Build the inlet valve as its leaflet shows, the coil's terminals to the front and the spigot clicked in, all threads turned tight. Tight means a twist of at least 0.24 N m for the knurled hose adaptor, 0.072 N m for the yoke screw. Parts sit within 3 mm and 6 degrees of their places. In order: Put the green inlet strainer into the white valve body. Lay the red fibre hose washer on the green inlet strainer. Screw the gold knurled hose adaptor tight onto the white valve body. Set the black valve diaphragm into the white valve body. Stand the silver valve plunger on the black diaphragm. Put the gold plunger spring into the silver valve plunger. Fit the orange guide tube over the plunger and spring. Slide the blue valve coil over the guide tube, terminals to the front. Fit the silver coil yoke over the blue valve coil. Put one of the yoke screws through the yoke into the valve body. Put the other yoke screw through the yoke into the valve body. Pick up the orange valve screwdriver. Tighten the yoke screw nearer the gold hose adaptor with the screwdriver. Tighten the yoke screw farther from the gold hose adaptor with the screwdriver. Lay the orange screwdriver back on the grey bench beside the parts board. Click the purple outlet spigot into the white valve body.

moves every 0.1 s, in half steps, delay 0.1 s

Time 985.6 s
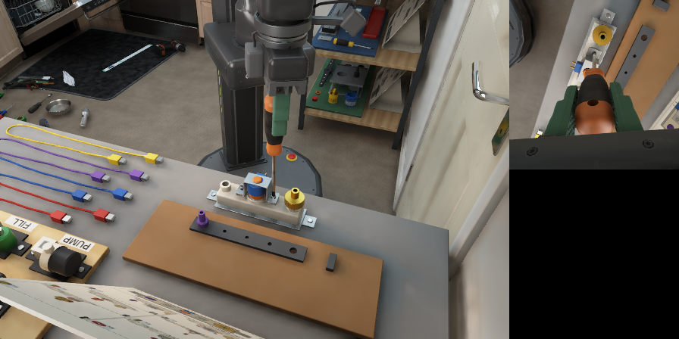C542 R507583363499600501495501400032e513485447

hold
R501504503
R502504501500504500500
hold
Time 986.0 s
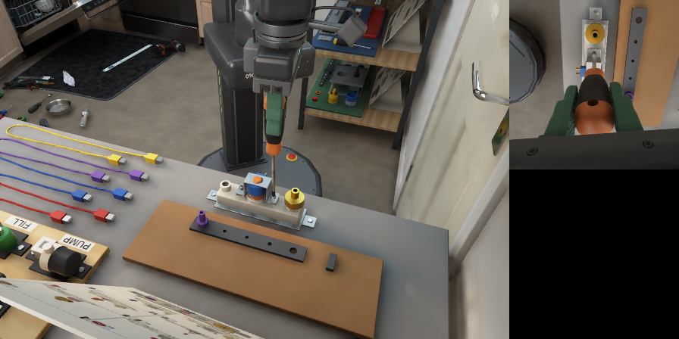C542 R507583364499600500478500403032e513484447

R501504503500502500500
R499494502500490500500
R499482502500480500500
R501458503498484499500
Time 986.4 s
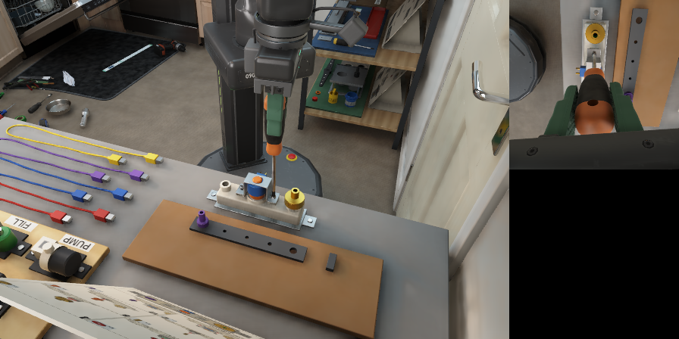C542 R507583363499600501483500401032e513484447

R497442505498492499500
R478444510500492500500
R459458516500486500500
R443480523500476500500
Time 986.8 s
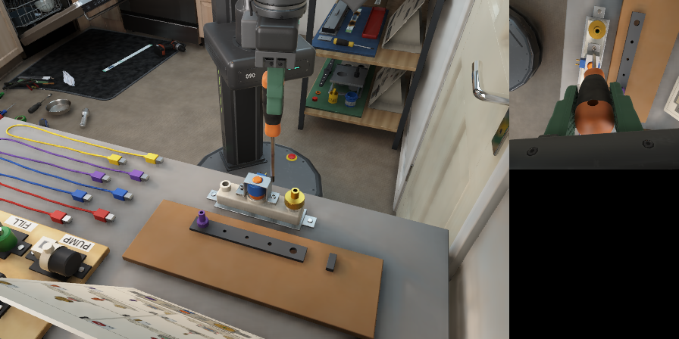C542 R504572365499600500492500400032e510480452

R440500525500468500500
R455524518502464501500
R479540509502462501500
R495542504499460502500
